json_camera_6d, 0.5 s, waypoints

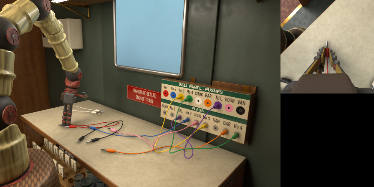R -408 160 1207, -21 95 23, -9 -25 96, 14. Base. Camera 486, 1 -97 -25
{"arm": {"position": [-0.408, 0.160, 1.207], "rotation": [-0.972, -0.185, -0.142, -0.092, -0.255, 0.963], "gripper": 0.014}, "base": [0.000, 0.000, 0.000]}

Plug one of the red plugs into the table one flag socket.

{"arm": {"position": [-0.401, 0.126, 1.197], "rotation": [-0.975, -0.194, -0.111, -0.059, -0.255, 0.965], "gripper": 0.000}, "base": [0.000, 0.000, 0.000]}
